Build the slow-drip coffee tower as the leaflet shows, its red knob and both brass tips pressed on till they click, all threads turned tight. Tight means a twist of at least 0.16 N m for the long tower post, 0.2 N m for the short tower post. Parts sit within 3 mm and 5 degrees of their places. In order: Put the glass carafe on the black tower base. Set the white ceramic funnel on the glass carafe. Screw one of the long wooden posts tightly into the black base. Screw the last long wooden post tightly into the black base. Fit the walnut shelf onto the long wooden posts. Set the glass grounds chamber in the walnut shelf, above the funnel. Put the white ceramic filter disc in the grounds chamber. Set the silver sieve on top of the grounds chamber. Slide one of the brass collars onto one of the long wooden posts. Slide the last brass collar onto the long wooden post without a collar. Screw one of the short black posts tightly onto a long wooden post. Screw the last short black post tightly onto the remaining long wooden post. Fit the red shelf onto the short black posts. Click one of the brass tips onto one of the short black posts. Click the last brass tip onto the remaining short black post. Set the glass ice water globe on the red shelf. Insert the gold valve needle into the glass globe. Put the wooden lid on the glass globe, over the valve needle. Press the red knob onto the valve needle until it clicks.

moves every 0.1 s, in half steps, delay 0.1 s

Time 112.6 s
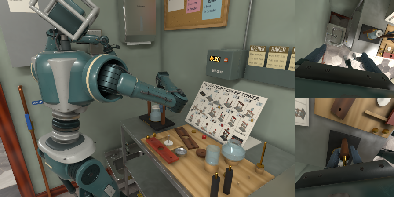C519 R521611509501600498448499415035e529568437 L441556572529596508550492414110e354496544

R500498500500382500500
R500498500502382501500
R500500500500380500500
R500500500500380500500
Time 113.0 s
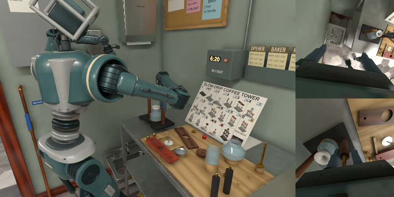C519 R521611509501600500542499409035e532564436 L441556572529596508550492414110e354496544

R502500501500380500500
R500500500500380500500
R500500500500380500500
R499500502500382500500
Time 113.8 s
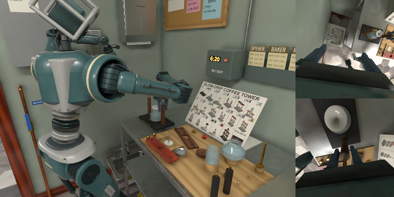C519 R521611509500600501582500557035e534557435 L441556572529596508550492414110e354496544

R500500500500380500500
R500500500500380500500
R500500500500398500478
R500500500500444500500
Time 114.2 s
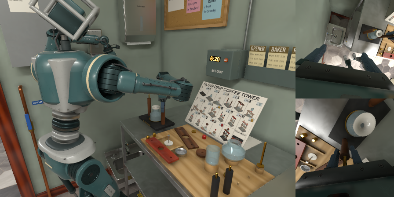C519 R521611509499600500510500600035e535555435 L441556572529596508550492414110e354496544

R500500500500482500500
hold
R500500500500518500500
R500500500500560500500
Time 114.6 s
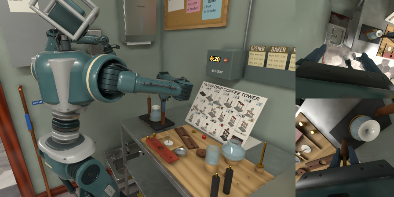C519 R521611509499600500495500600024e535554436 L441556572529596508550492414110e354496544

R500500500500596500500
R500500500500610500500
R500500500500612500500
R500500500500612500500
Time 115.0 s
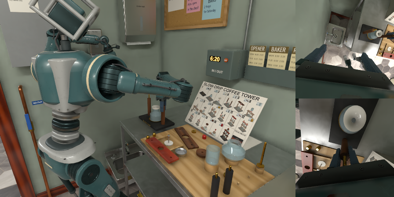C519 R521611509499600500559500581024e535556435 L441556572529596508550492414110e354496544

R500500500500612500500
R500500500500612500500
R500500500500612500500
R500500500500612500500
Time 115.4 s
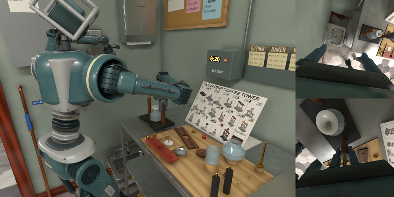C519 R521611509500600501599500512024e534558435 L441556572529596508550492414110e354496544

R500500500500612500500
R500500500500614500500
R500500500500614500500
R500500500500612500500e491520502
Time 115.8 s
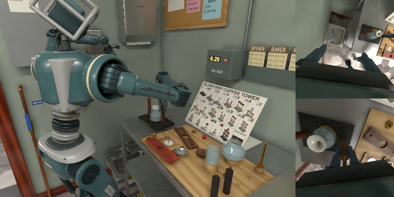C519 R521611509501600500576499435024e533561436 L441556572529596508550492414110e354496544

R500500500500612500500
R500500500500612500500
R500500500500612500500
R500500500500612500500
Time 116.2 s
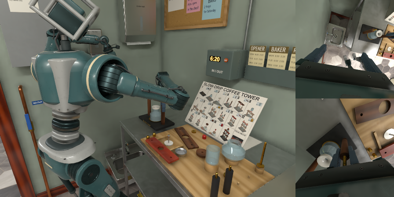C519 R521611509501600499505499400024e531565436 L441556572529596508550492414110e354496544

R500500500500612500500
R500500500500612500500
R501500498500596500500
R501500498500554500500
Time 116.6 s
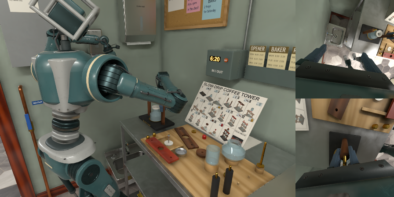C519 R521611509500600498432499427024e529568437 L441556572529596508550492414110e354496544

hold
R500500500500504500500
hold
hold
R501500498500502500512
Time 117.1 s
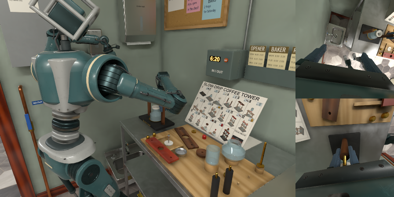C519 R521611509500600498422499437024e528569437 L441556572529596508550492414110e354496544

hold
hold
hold
R499490502
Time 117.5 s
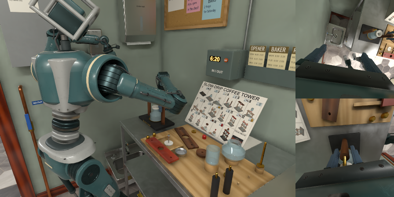C519 R521611509500600498421499438036e528570437 L441556572529596508550492414110e354496544

R499466502
R500440500502498501500
R503422495500492500500e522448502
R507420489500482500503e532424496
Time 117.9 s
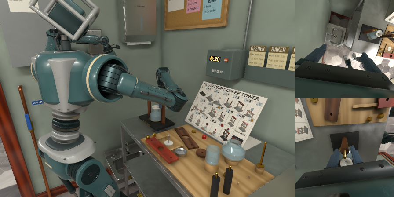C519 R521603509500600499422499437036e529567438 L441556572529596508550492414110e354496544

R513434483500466500500e533424484
R519454474500446500506e530430471
R526472464500428500500e526446457
R530486458500416500506e520468449
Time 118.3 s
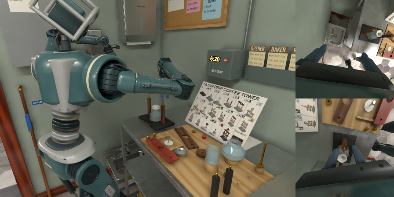C519 R524591506501600499439500421045e536552434 L440556572529596508550492414110e354496544

R532500457500412500500e514488448
R532510457500410500507e511494451
R532518457500410500500
R532524457500412500506
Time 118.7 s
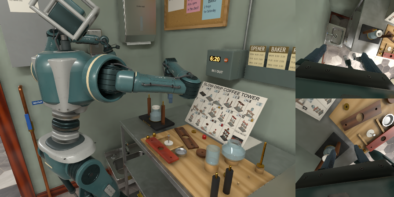C519 R531590495501600500506500400058e539547424 L440556572529596508550492414110e354496544

R532528457500412500500
R532532459498412499506
R530538458498412499500
R530542458500414500500
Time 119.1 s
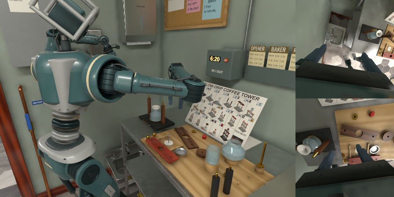C519 R538597486500600500565499424070e540548413 L441556572529596508550492414110e354496544

R530546458500414500500
R531550461500416500500
R529558460500418500500
R526562464500424500500
